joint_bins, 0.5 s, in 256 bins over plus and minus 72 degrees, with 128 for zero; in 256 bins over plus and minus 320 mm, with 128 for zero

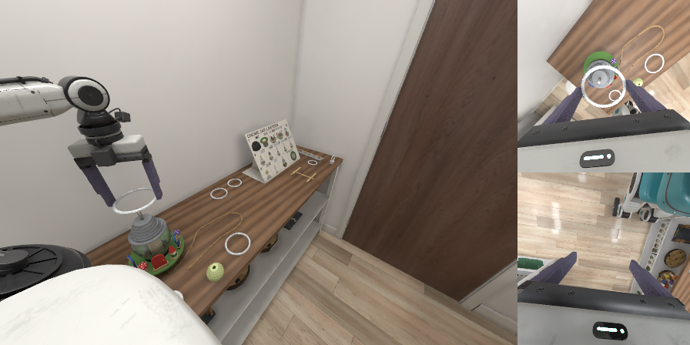R joints 153 69 -115 122 -53 108 -126, 293 -304 377, 0 0 -100, 0 100 0, 128. L joints 59 128 -53 115 111 -92 -132, 199 550 282, 0 0 -100, 81 -59 0, 106. Torso joints 397. Base. Head 40 32. Camera 136 58 588, 65 55 -53, 64 -77 0

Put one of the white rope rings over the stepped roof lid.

129 129 128 129 128 128 129 255 129 129 127 128 129 128 127 191 128 122 128 128 128 128
